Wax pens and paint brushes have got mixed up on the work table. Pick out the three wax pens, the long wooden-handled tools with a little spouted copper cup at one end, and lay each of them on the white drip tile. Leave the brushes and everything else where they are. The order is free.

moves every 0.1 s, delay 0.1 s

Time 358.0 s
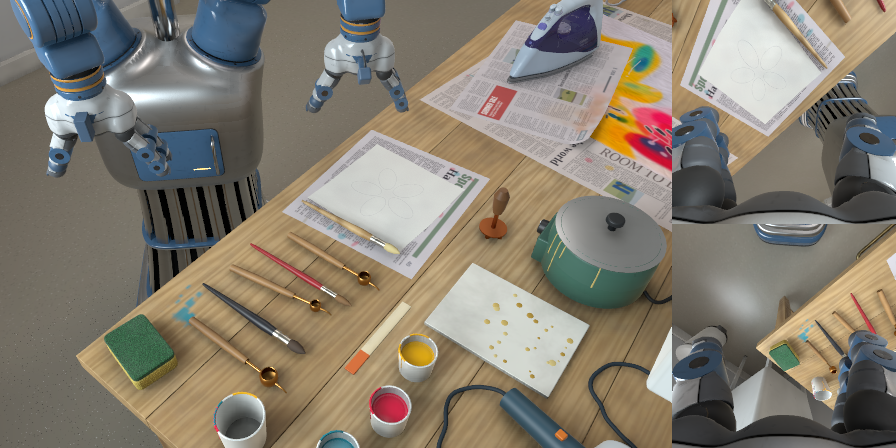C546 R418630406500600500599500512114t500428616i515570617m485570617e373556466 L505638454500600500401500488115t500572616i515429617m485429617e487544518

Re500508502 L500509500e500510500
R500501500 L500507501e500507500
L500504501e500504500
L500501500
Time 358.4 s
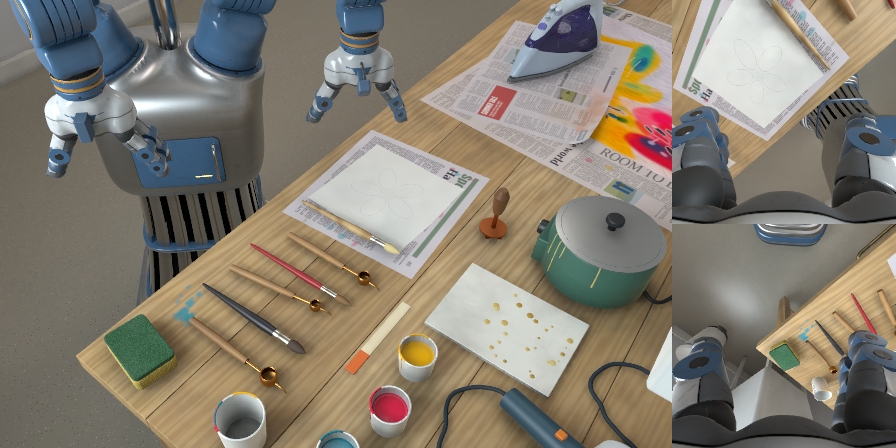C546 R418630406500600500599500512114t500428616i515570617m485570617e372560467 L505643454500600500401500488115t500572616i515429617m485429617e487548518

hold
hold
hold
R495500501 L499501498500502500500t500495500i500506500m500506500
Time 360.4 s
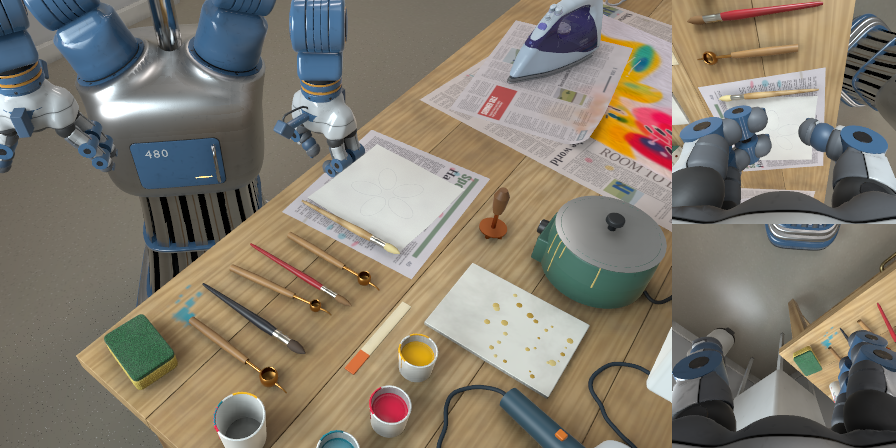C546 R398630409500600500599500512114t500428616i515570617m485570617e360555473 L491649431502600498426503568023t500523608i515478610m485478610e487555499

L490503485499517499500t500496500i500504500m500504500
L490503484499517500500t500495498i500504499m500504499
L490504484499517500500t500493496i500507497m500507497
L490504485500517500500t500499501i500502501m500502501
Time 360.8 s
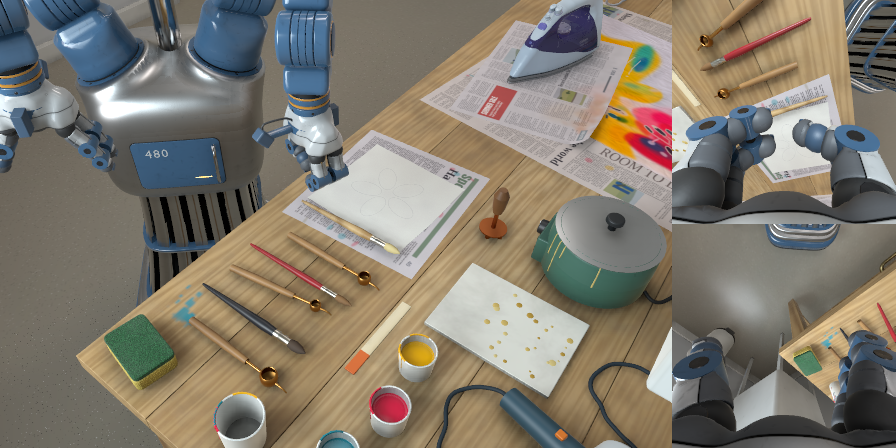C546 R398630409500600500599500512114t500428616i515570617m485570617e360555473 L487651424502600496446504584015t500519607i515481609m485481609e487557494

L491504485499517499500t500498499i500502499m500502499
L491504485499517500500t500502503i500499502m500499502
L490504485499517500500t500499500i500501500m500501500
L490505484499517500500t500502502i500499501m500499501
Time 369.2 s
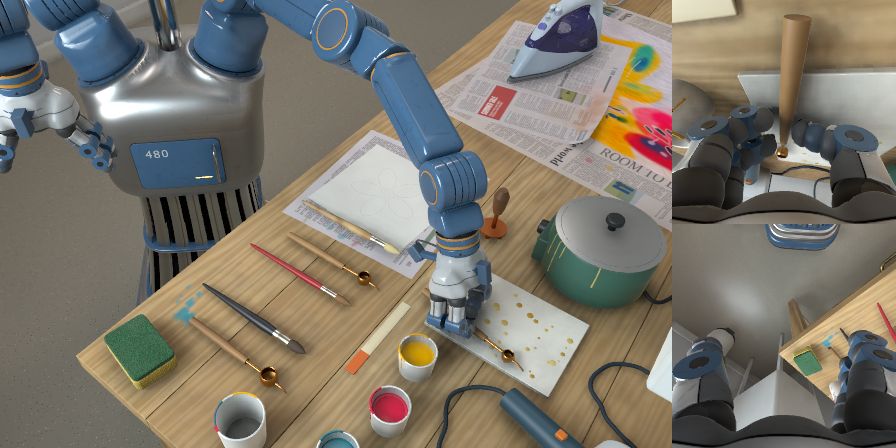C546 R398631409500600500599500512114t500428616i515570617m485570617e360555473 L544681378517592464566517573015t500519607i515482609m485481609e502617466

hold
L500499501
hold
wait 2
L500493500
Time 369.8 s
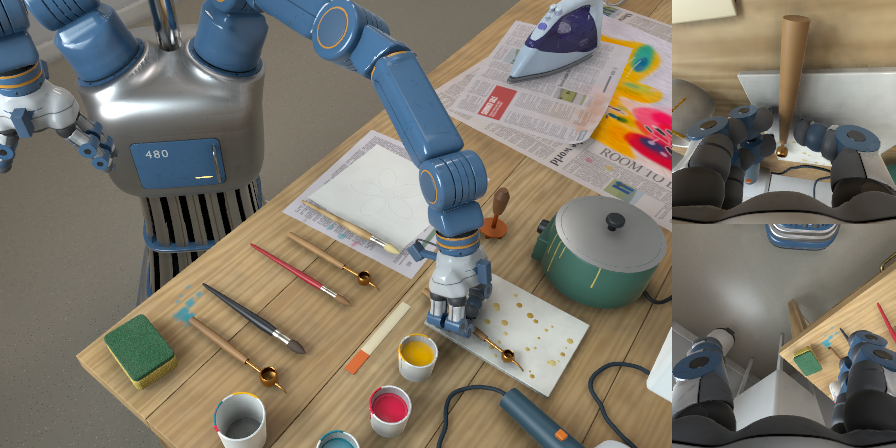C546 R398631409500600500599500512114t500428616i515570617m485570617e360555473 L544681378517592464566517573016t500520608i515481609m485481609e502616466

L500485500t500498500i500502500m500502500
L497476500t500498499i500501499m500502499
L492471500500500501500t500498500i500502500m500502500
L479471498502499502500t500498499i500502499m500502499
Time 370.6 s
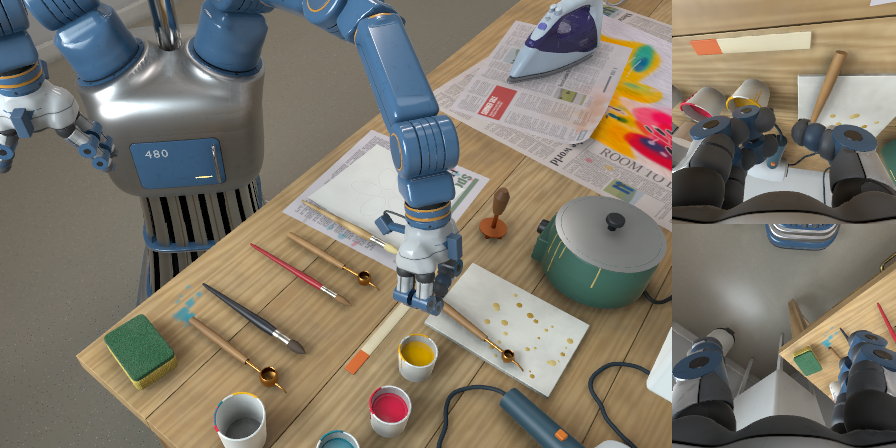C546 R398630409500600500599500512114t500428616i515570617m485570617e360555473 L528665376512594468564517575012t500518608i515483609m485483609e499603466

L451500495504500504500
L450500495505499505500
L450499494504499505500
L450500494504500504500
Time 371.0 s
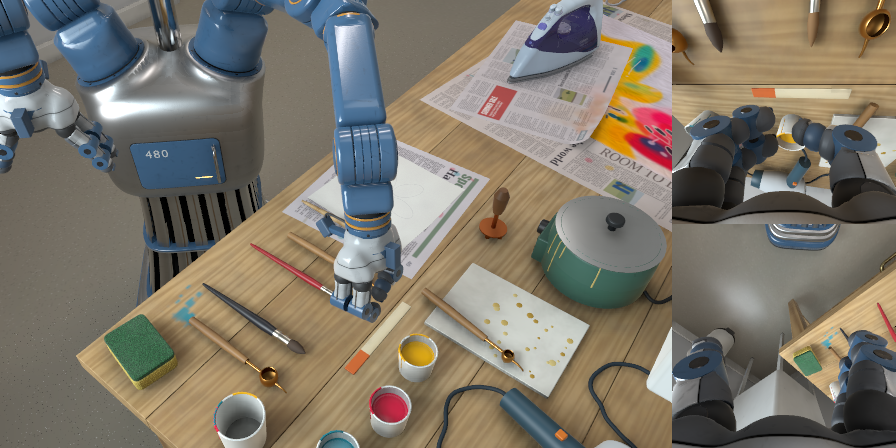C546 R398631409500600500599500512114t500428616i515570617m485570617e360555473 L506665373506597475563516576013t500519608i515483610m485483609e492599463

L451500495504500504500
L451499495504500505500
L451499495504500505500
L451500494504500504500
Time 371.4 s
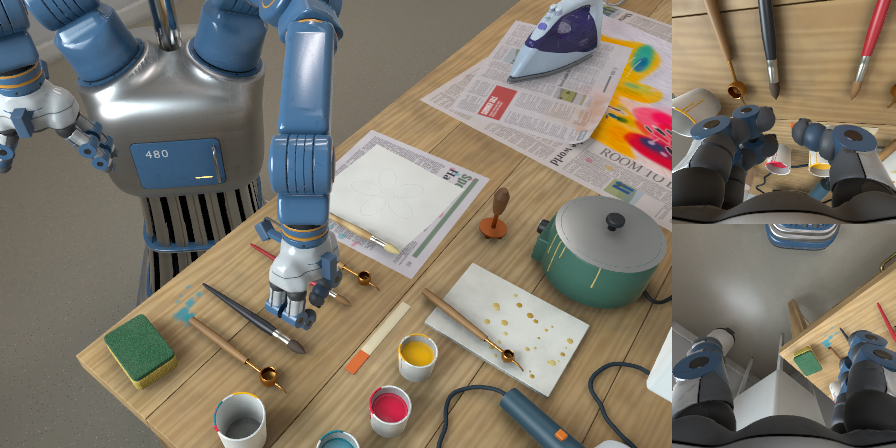C546 R398631409500600500599500512114t500428616i515570617m485570617e360555473 L484665371500598480561516577013t500519608i515483610m485483609e483599459

L451501494504500504500
L454504495504500504500
L458509496504500504500
L469515497503500503500
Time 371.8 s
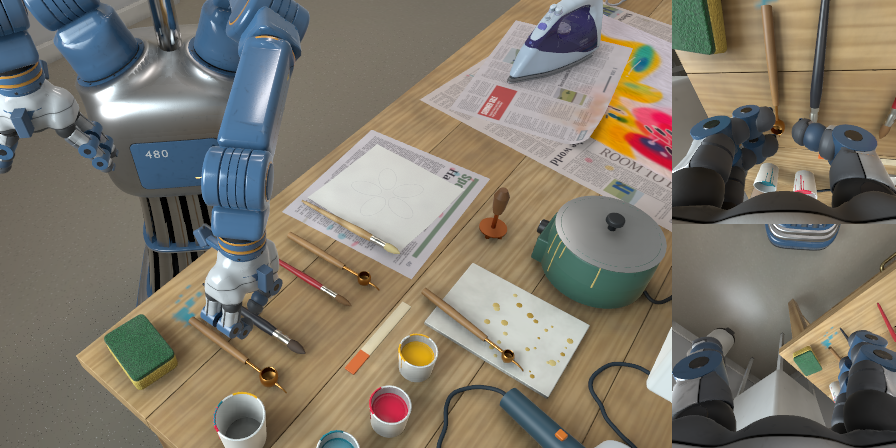C546 R398631409500600500599500512114t500428616i515570617m485570617e360555473 L461667368493599487560514578013t500519608i515483610m485483609e468606452

L481520498
L492518499500500501500
L498513500
L500506500
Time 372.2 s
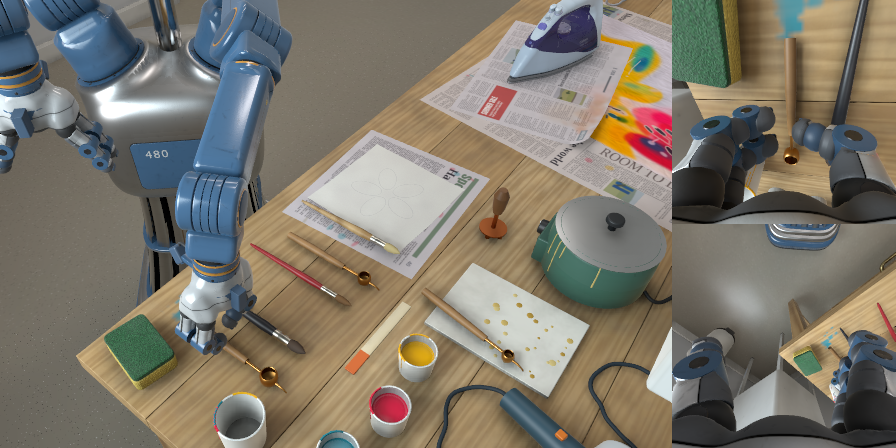C546 R398631409500600500599500512114t500428616i515570617m485570617e360555473 L456674367491599489560514579013t500519608i515483610m485483609e464611451

hold
hold
L501507501
L502514502500501500500
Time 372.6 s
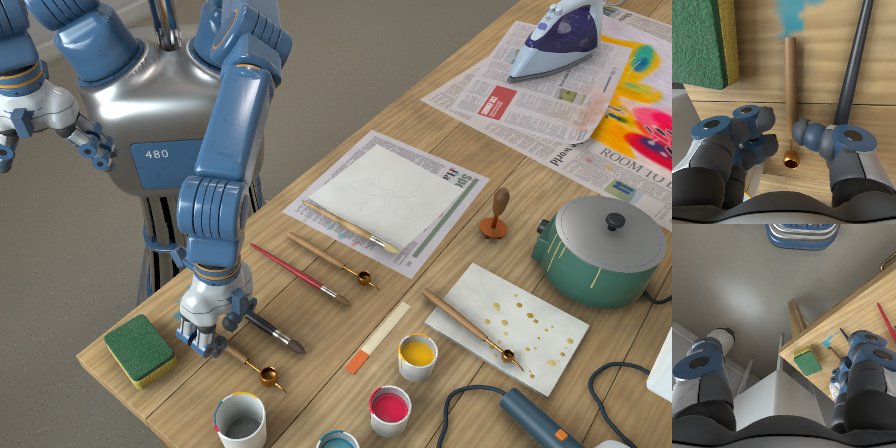C546 R398631409500600500599500512114t500428616i515570617m485570617e360555473 L456675367491599488560515579013t500519608i515483610m485483609e464612450

L502517502
L501516501
L500515500
L500513500
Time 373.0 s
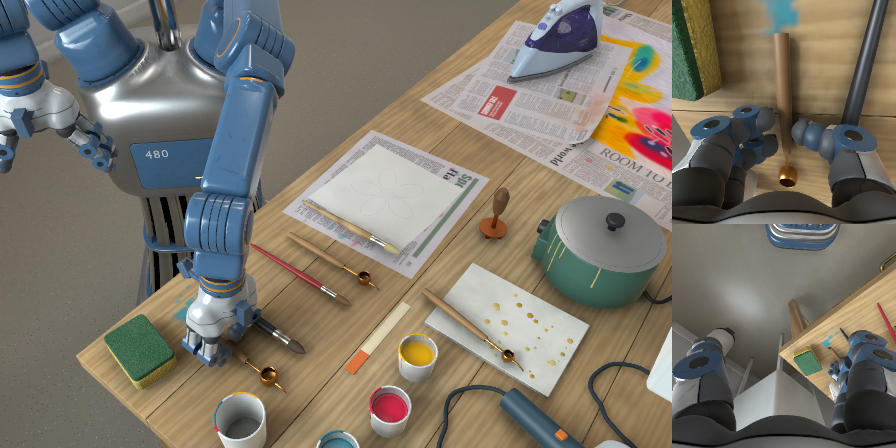C546 R398631409500600500599500512114t500428616i515570617m485570617e360555473 L456683368491599489561514578013t500519608i515483610m485483609e465615450

L500511500
L499513500t500501501
L499513499
Lt500500502i500503499m500502500
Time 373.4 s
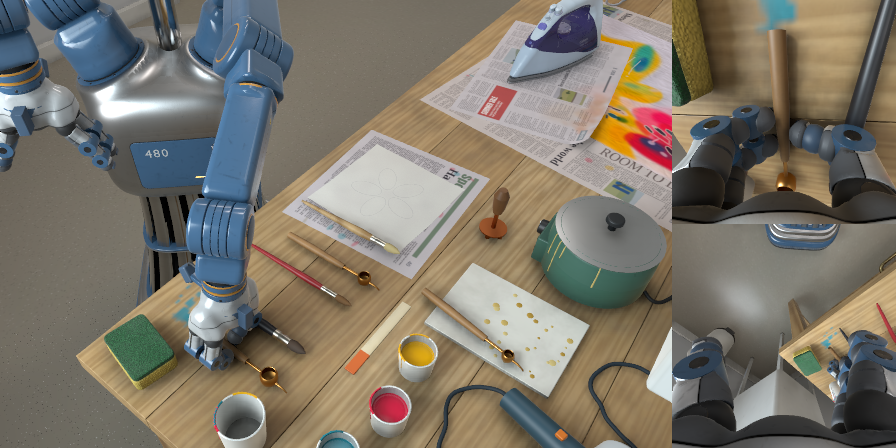C546 R398630409500600500599500512114t500428616i515570617m485570617e360555473 L457684368492599489561514578010t500516606i515483610m485483609e465617450

Lt500498502i500506501m500505501
Li500506502m500505502
Lt500503502i500503501m500503501
L499511500t500499499i500503496m500503496
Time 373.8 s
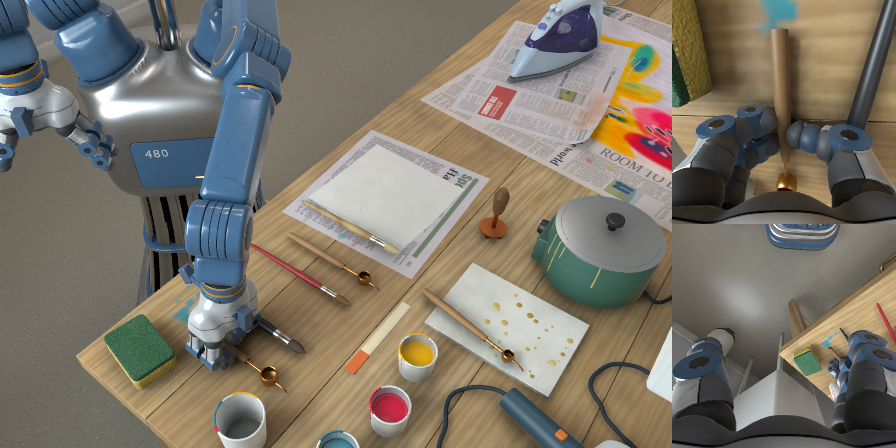C546 R398630409500600500599500512114t500428616i515570617m485570617e360555473 L457685368492599489561514578005t500514606i515487611m485486611e464618450

Lt500494495i500507492m500507492
L499510501t500490493i500510490m500510490
L499503500t500491495i500510492m500510492
L499496500t500492496
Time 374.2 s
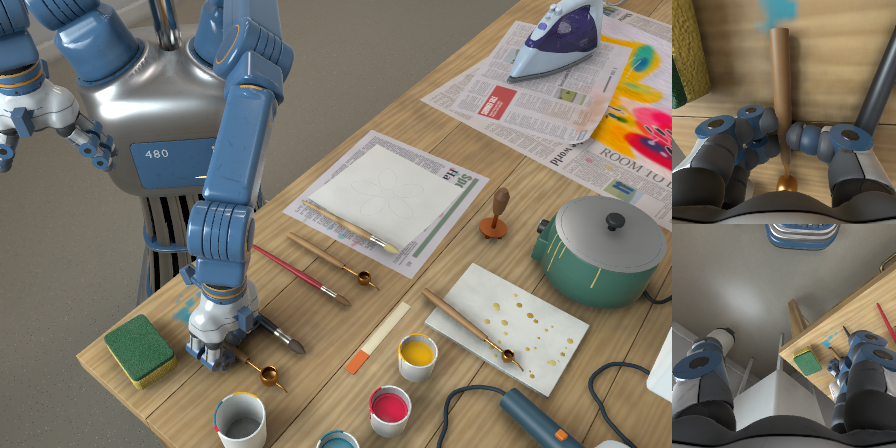C546 R398630409500600500599500512114t500428616i515570617m485570617e360555473 L457685368491599489561514578004t500513603i515487608m485487608e465617450

L499488500
L500482500500500500500t500492494
L500481500
L499484500
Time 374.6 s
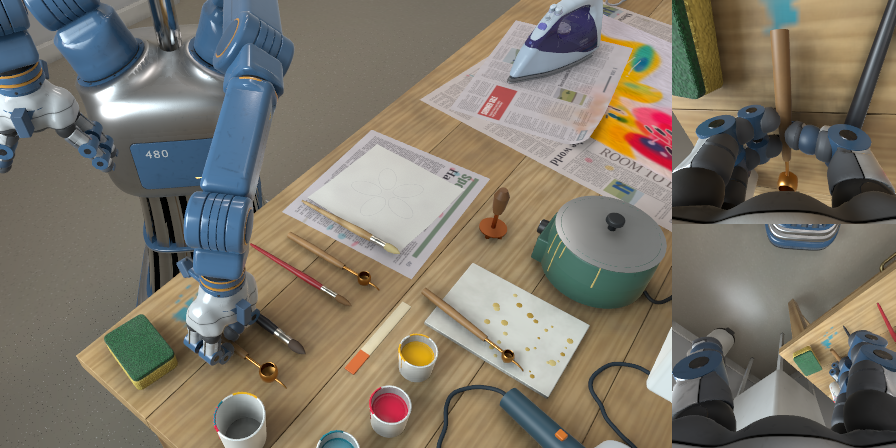C546 R398630409500600500599500512114t500428616i515570617m485570617e360555473 L457680368491599489561514578003t500513604i515488608m485487608e465615450

L500490500
hold
L500500501
hold
hold
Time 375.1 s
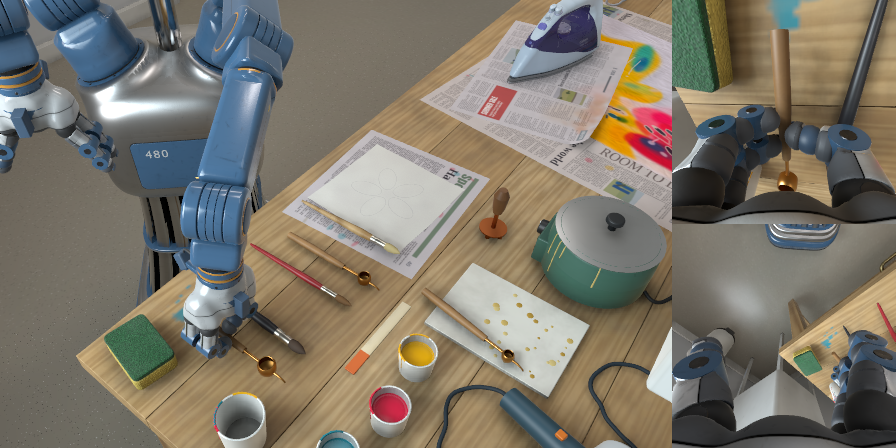C546 R398631409500600500599500512114t500428616i515570617m485570617e360555473 L456677368491599489561514578003t500513604i515487608m485487608e465613450

L500491501t500491494i500510493m500510493
L502483501
L508476502
L518474504499500499500t500491492i500511491m500511492
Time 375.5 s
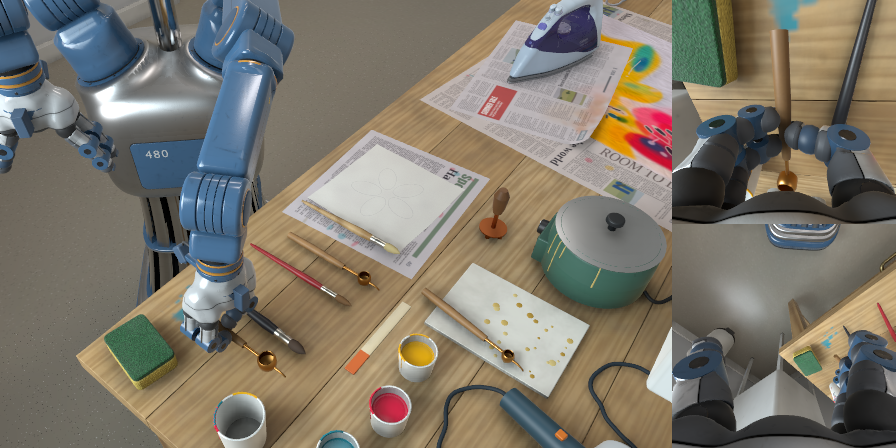C546 R398631409500600500599500512114t500428616i515570617m485570617e360555473 L457672368491599489561514578002t500512605i515487609m485487609e465611451

L533480507498500498500e526478510
L545488510497500497500e535480513
L551495511497500497500
L552498511497500497500
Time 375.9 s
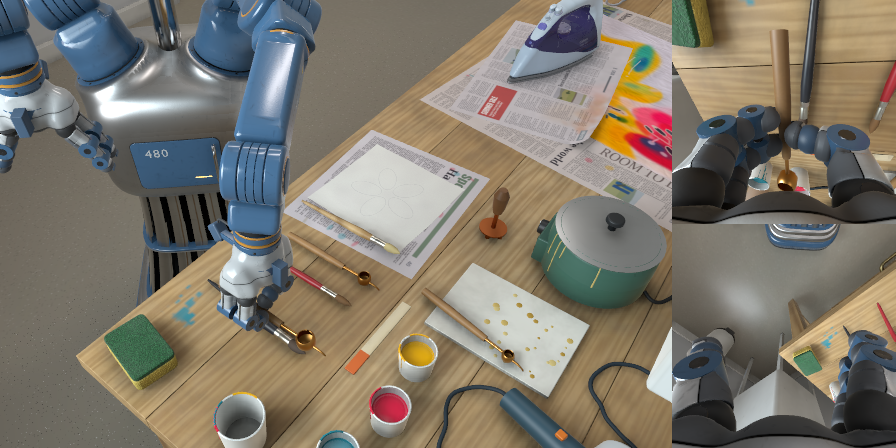C546 R398631409500600500599500512114t500428616i515570617m485570617e360555473 L473665371495599486561515578002t500512605i515488609m485488609e475602455

L552499512497500497500
L553499512497500497500
L554500512496500498500
L553500511496500497500
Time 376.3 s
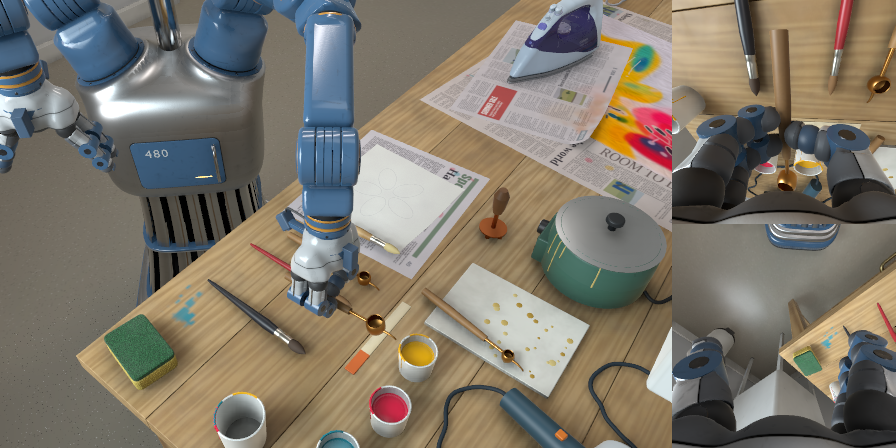C546 R398631409500600500599500512114t500428616i515570617m485570617e360555473 L499665377499598480562516577002t500512605i515488609m485488609e491597463

L553499512497500497500
L553499511497500497500
L553500511497500497500
L553500512497500497500
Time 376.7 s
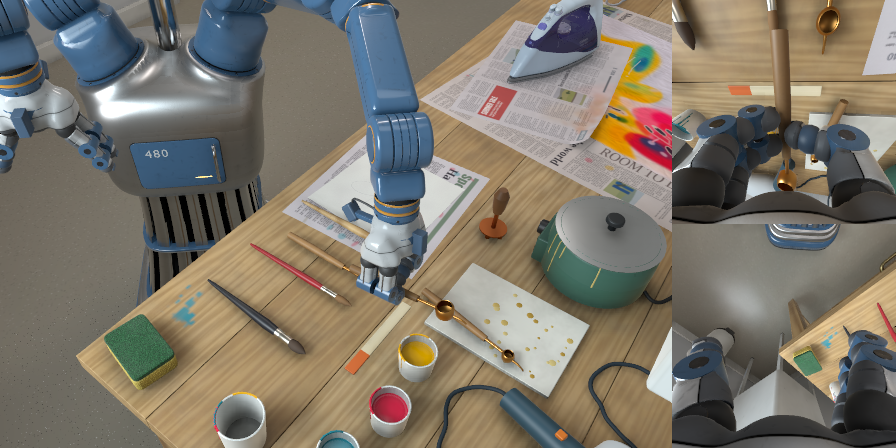C546 R398631409500600500599500512114t500428616i515570617m485570617e360555473 L520665381503597476563517576002t500512605i515488609m485488609e498598467

L553499512497500497500
L552501511496500497500t500490491i500511492
L546510509497500497500
L537520508498500498500
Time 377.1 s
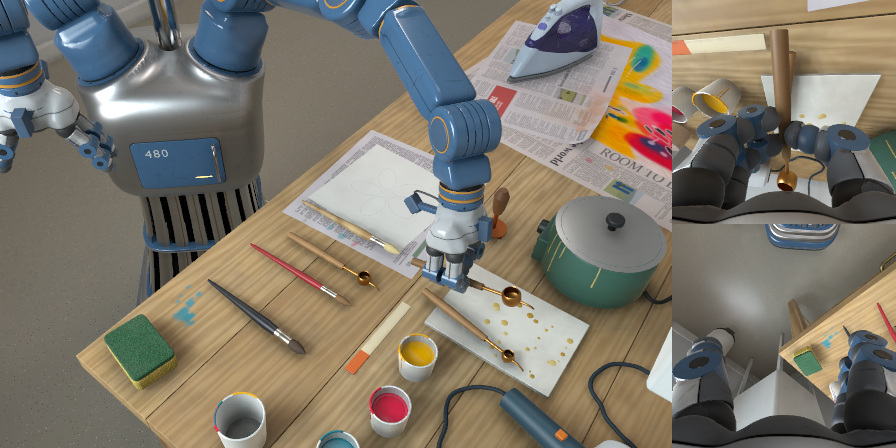C546 R398630409500600500599500512114t500428616i515570617m485570617e360555473 L543665386507595471564518575002t500512605i515488609m485488609e505603471

L522526505
L509527502499500499500
L502522500
L501515500t500492493i500509494m500508494
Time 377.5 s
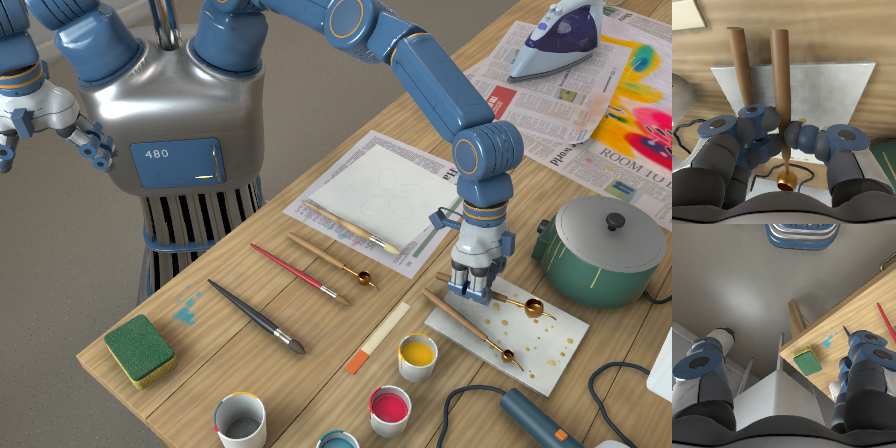C546 R398631409500600500599500512114t500428616i515570617m485570617e360555473 L551677388508595469564519574002t500512605i515488609m485488609e507614470

L500510501t500497498i500503498m500503498
L500507501t500501500i500499500m500499500
L500505500t500502500i500498500m500499500
Lt500502500i500497500m500497500
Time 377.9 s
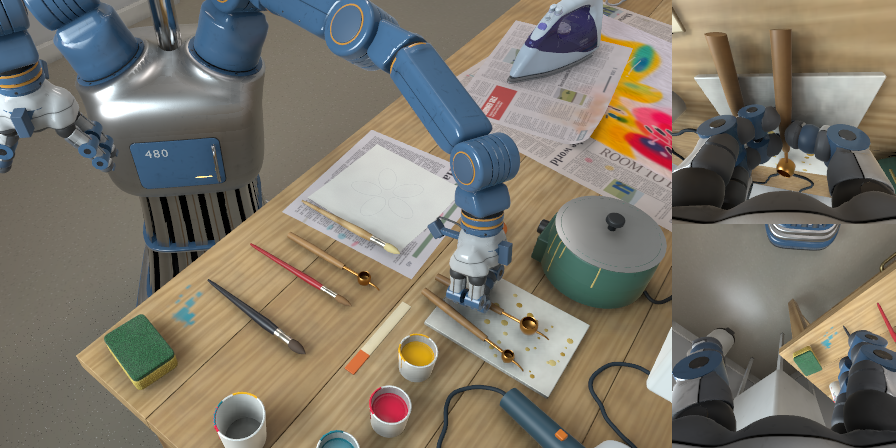C546 R398631409500600500599500512114t500428616i515570617m485570617e360555473 L551681388508595469564519575003t500513605i515487609m485487609e507618470

Lt500503500i500497500m500496500
Lt500504500i500496500m500495500
Lt500504501i500496500
Lt500504502i500496500m500497500
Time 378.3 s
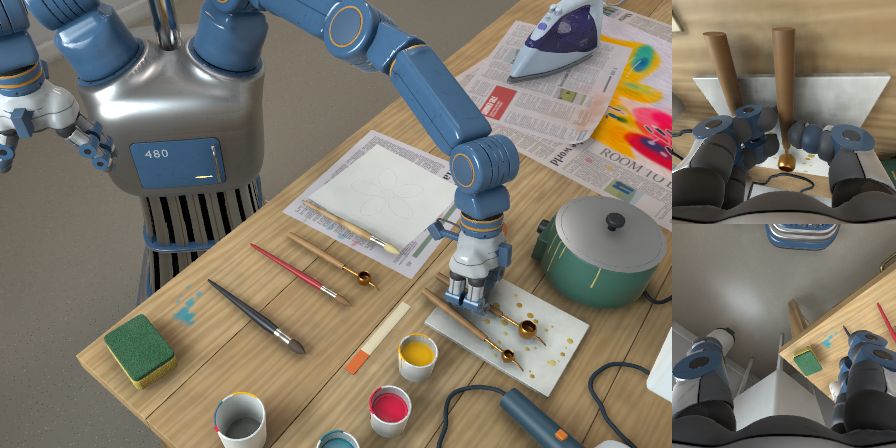C546 R398631409500600500599500512114t500428616i515570617m485570617e360555473 L551681388508595469564519575009t500516605i515484609m485484609e507618469

L500498501t500503502
L500492501
L499484501t500501501i499500500
L496475501t500499500i500502499m500502499
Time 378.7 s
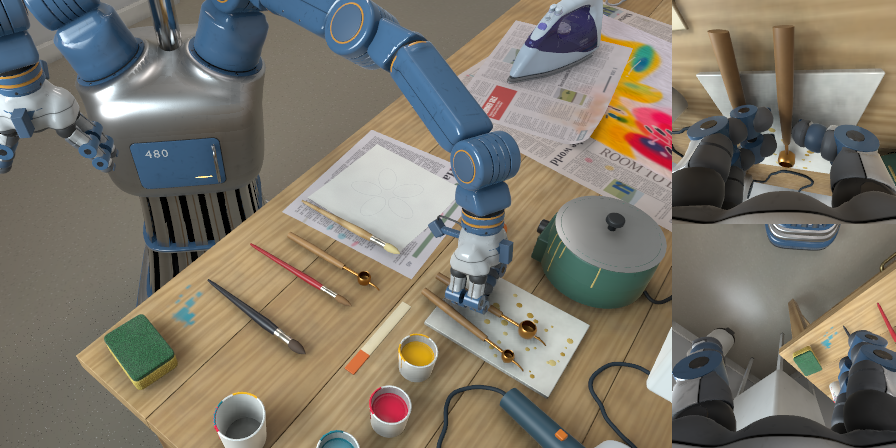C546 R398631409500600500599500512114t500428616i515570617m485570617e360555473 L551678388508595469564518575015t500519607i515481609m485482609e507615470

L491468503501500500500t500499501i500502500m500501500
L476470509503500502500t500499499i500502499m500502499e505461515
L462477515505499503500t500496498i500503498m500504498
L454487520506499503500t500500501i500500501m500500501
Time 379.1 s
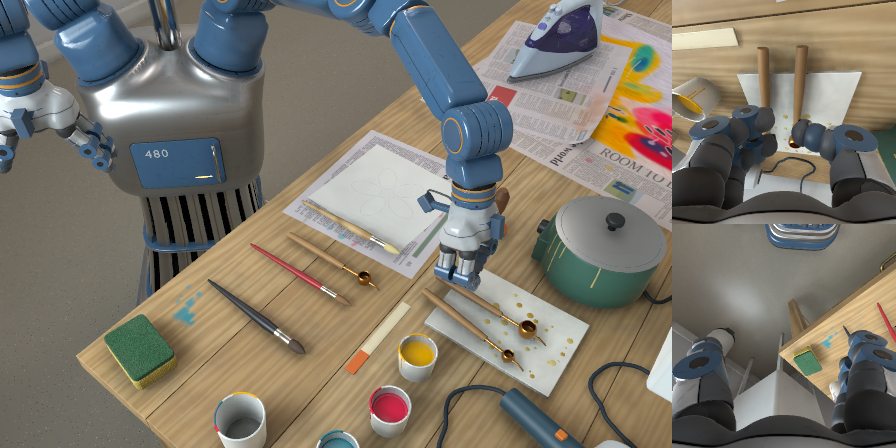C546 R398631409500600500599500512114t500428616i515570617m485570617e360555473 L544667390507596472564517575013t500518607i515483609m485483609e508604474

L450495521506500504500i500500501m500500501
L448500521506500504500
L448501521507500504500
L448500521507500504500
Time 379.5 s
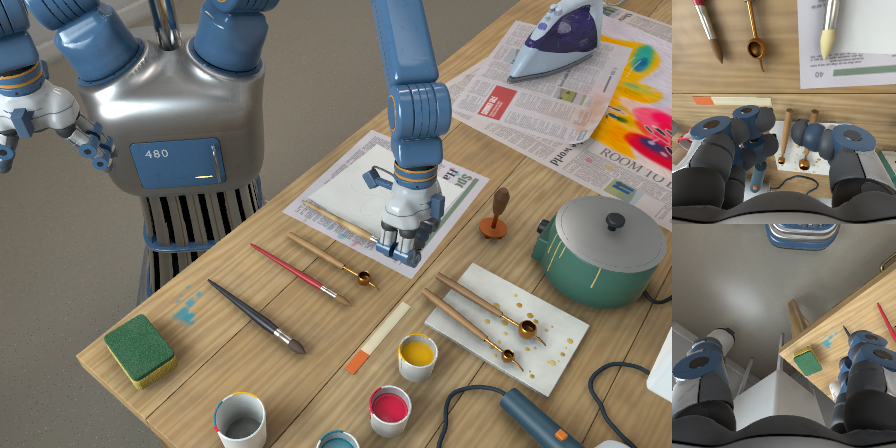C546 R398631409500600500599500512114t500428616i515570617m485570617e360555473 L522665399503598481562514577012t500518608i515483609m485484609e507587481

L449500521507500504500
L452504520506500504500
L456508517506500503500
L467515513505500502500
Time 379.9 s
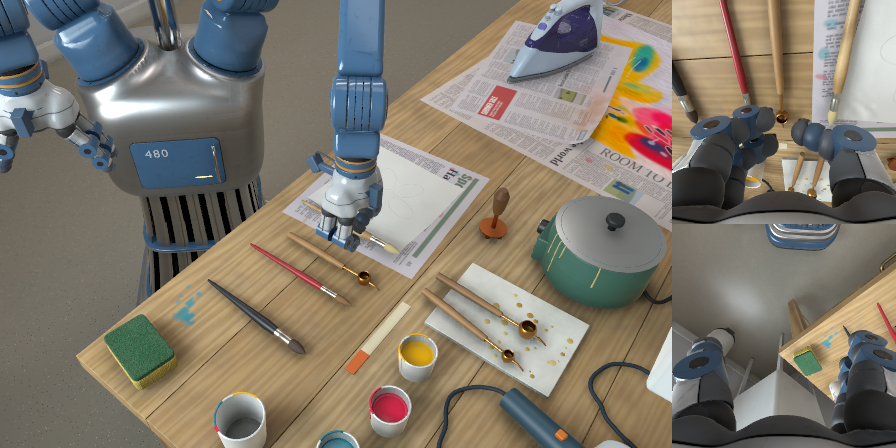C546 R398631409500600500599500512114t500428616i515570617m485570617e360555473 L500666408497599490561510578012t500518608i515483609m485484609e501578483

L479520508503500502500e500507494
L490520504
L497515502
L499507501
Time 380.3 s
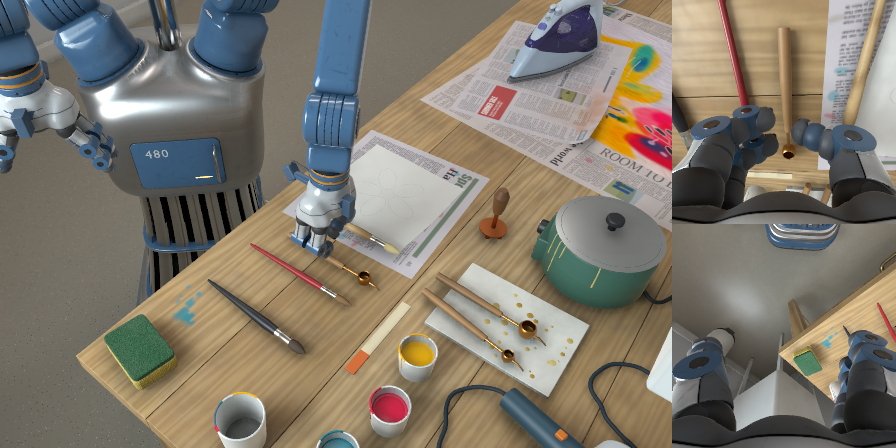C546 R398631409500600500599500512114t500428616i515570617m485570617e360555473 L492674411496600494561508579012t500518608i515483609m485484609e500579480

hold
hold
L501507499
L502514499
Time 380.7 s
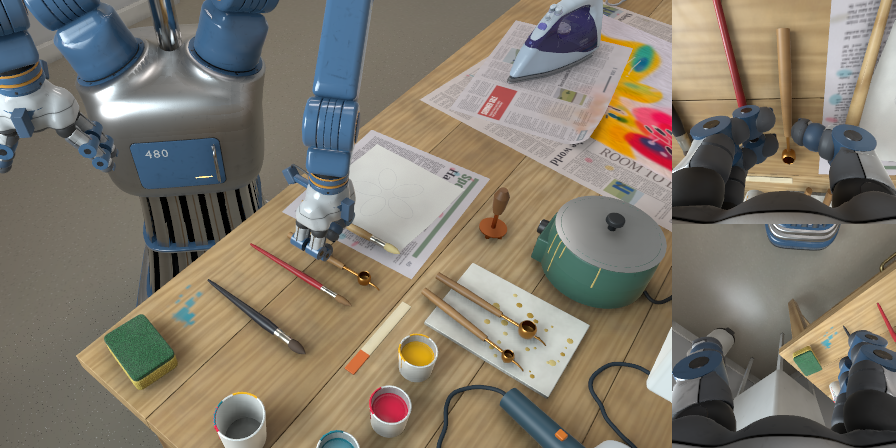C546 R398630409500600500599500512114t500428616i515570617m485570617e360555473 L492676411495600494561508579012t500518608i515483609m485484609e500580479

L502516499
L501516499
L500514500
L500512500
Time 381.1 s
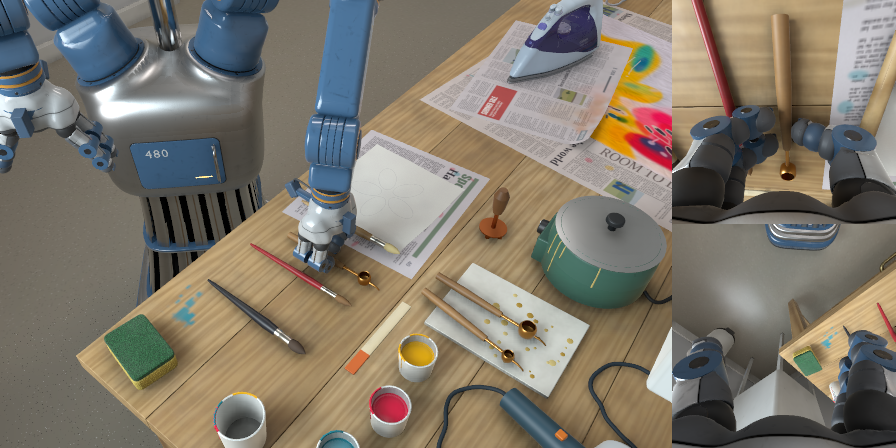C546 R398631409500600500599500512114t500428616i515570617m485570617e360555473 L493683410495600494561508579012t500518608i515483609m485484609e501584477

L500511500
L499512500
L499512499
Lt500501503i500503500m500503500
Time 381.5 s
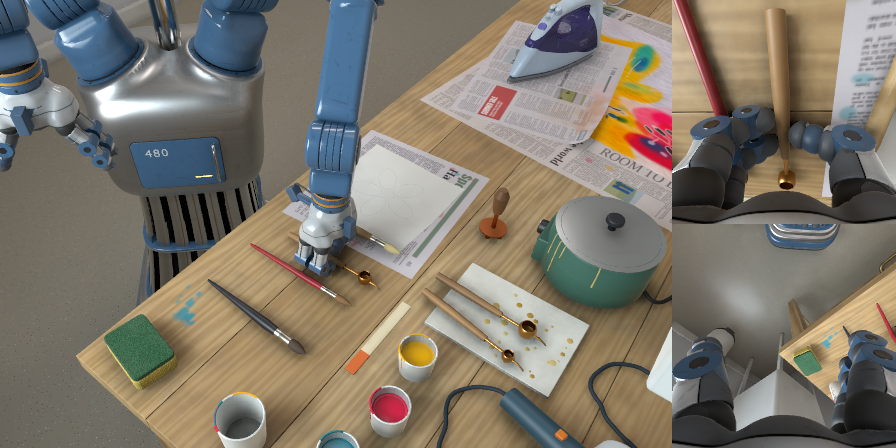C546 R398630409500600500599500512114t500428616i515570617m485570617e360555473 L493685411496600494561507579009t500516605i515483609m485484609e501585476

Lt500499503i500505501m500506502
Lt500504503
Lt500502502i500501499m499501499
Lt500497498i500504496m499504495
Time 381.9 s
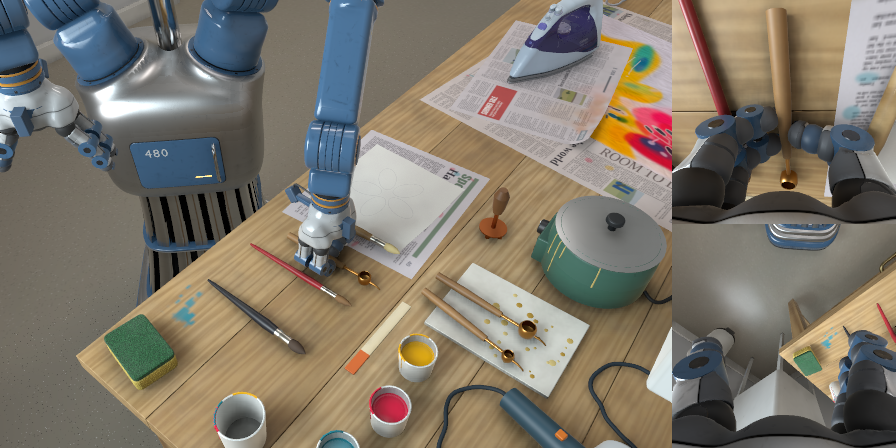C546 R398630409500600500599500512114t500428616i515570617m485570617e360555473 L493685410496600493561508579006t500516605i515487610m485488610e501585476

Lt500491494i500507492m499507492
L500509501t500490494i500509492m500509492
L500503501i500509494
L500496502
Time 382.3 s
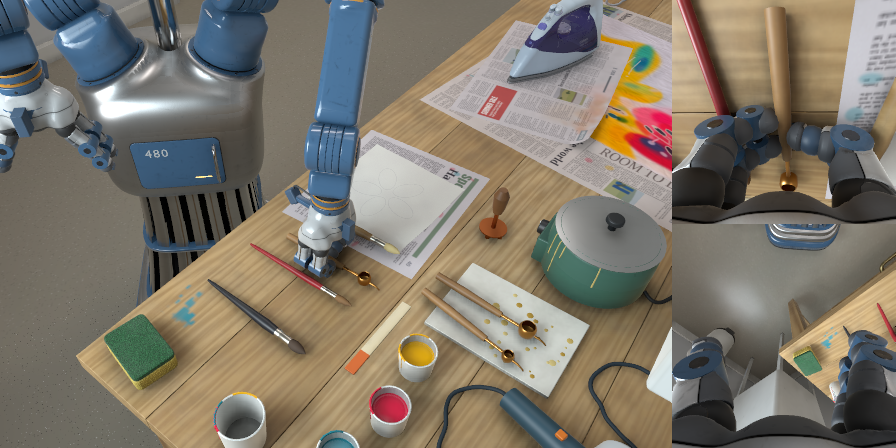C546 R398630409500600500599500512114t500428616i515570617m485570617e360555473 L493685410495600493561508579004t500514603i515487607m485487608e501586476

L500488501
L500482500
L500481500i500510493m500510493
L500485501
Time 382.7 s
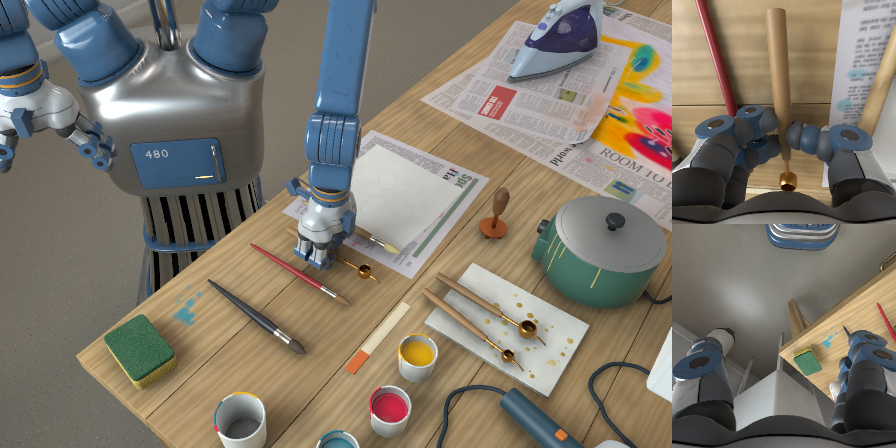C546 R398630409500600500599500512114t500428616i515570617m485570617e360555473 L493680410495600494561508579004t500513604i515487608m485487608e501583477

L500491500
hold
hold
Lt500491493
L500498501
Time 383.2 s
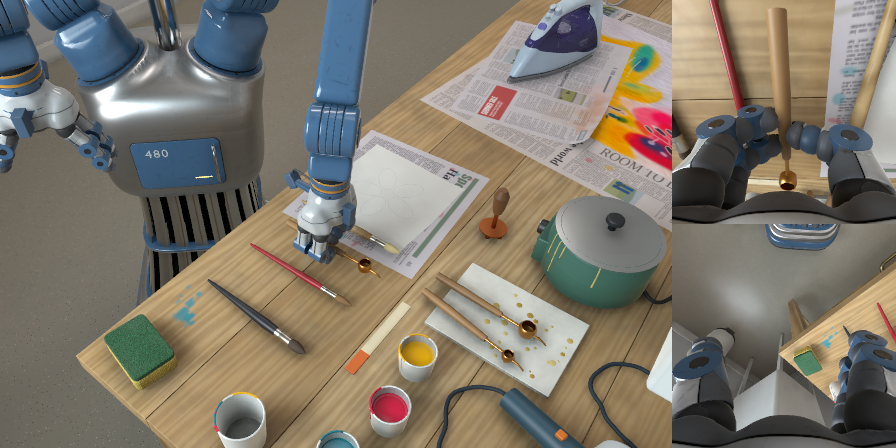C546 R398631409500600500599500512114t500428616i515570617m485570617e360555473 L493677410495600494561508579004t500514604i515487608m485487608e500581479

L500492501
L502484500
L508477498
L516475496499500499500
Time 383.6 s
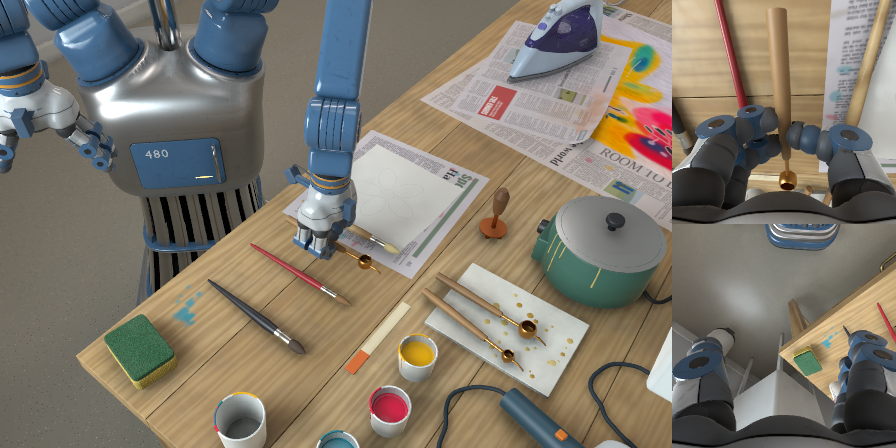C546 R398631409500600500599500512114t500428616i515570617m485570617e360555473 L493674410495600494561508579004t500513604i515487608m485487608e500579480

L529480493497500498500
L542487491496500497500
L548495490496500496500
L550499489496500496500
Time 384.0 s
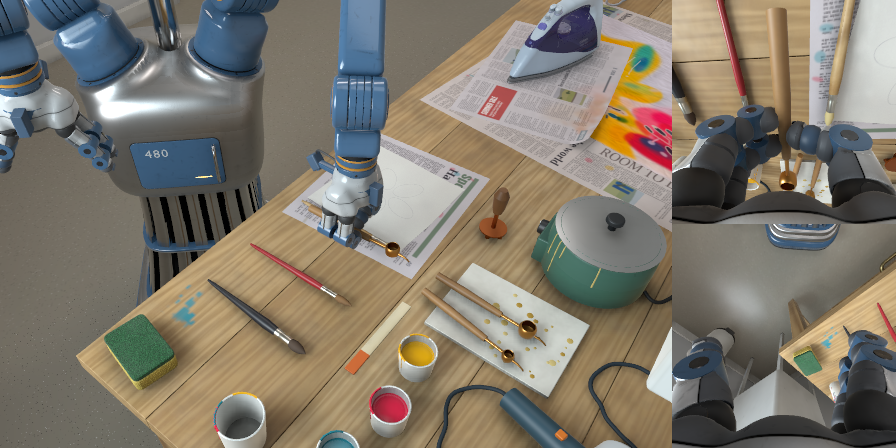C546 R398630409500600500599500512114t500428616i515570617m485570617e360555473 L508665407499599489562509578004t500513604i515487608m485487608e503579483

L551500488495500496500
L550500488495500496500
L550500488495501496500
L550500488496501496500
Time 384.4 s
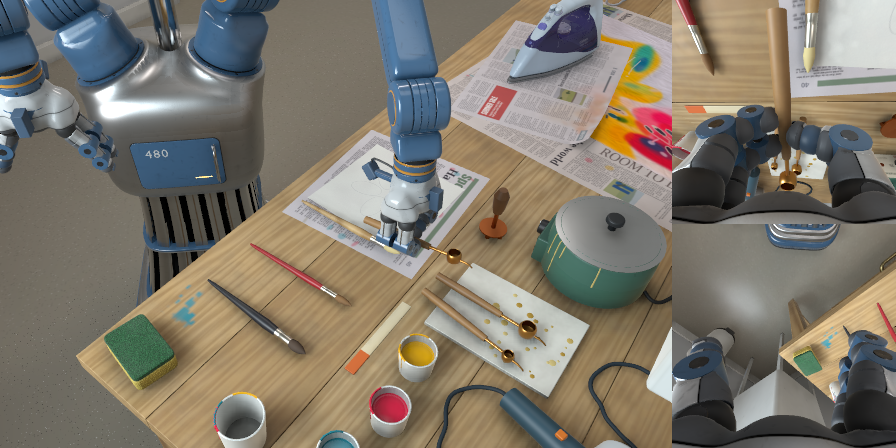C546 R398631409500600500599500512114t500428616i515570617m485570617e360555473 L527665402504599484562511578004t500513604i515487608m485487608e507585482

L550500488496500496500
L549502488495500496500
L543511490496500496500
L535521493497500496500
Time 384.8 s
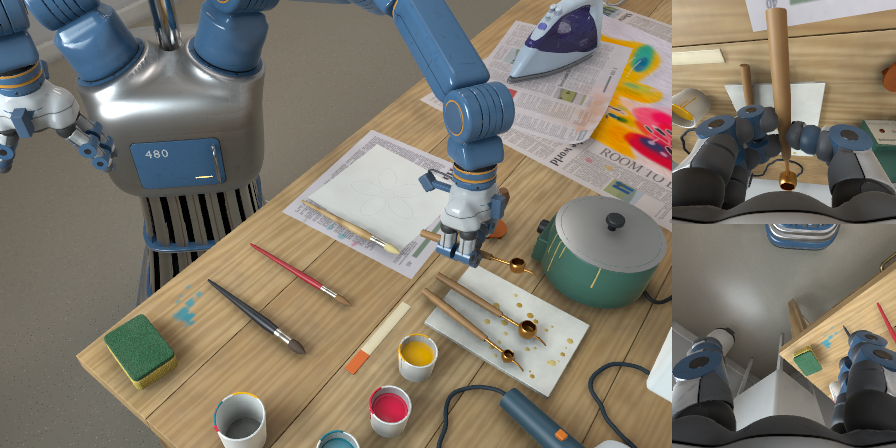C546 R398631409500600500599500512114t500428616i515570617m485570617e360555473 L549665397509597477564512576004t500513604i515487608m485487608e510599477

L520526495
L508526498
L502520499499499499500
L501514500t500493495i500508495m499508495
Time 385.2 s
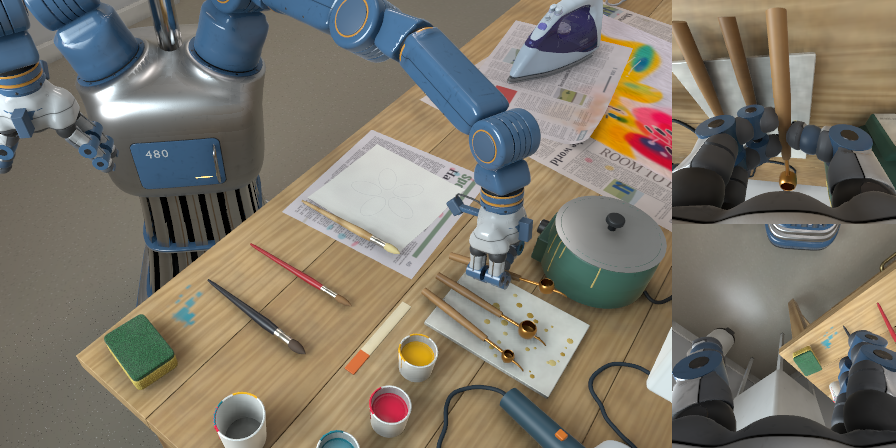C546 R398631409500600500599500512114t500428616i515570617m485570617e360555473 L559676395511596475564512576004t500513604i515487608m485487608e509616472

L501510500t500498498i500503498m500503498
L500507500t500501500i500499500m500499500
L500504500t500502500m500498500
Lt500503500i500497500m500497500
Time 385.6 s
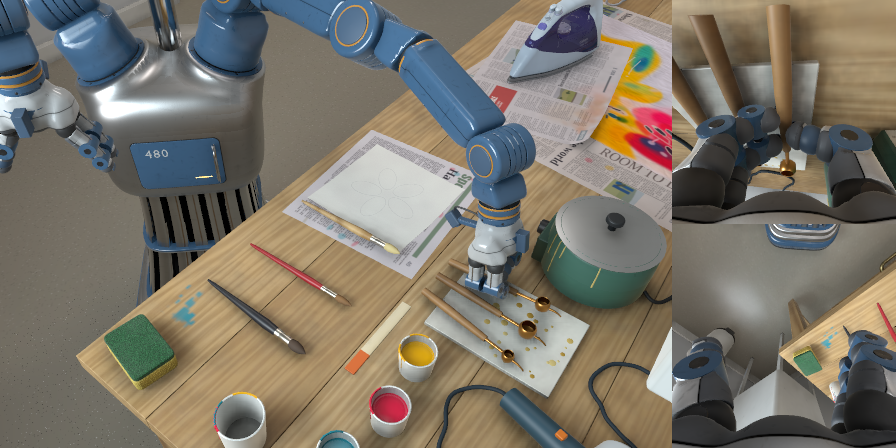C546 R398631409500600500599500512114t500428616i515570617m485570617e360555473 L559681395512596474564512576003t500513604i515488608m485487609e509618472

Lt500504501i500495500m500495500
Lt500504503i500495501
Lm500496501
Lt500503503
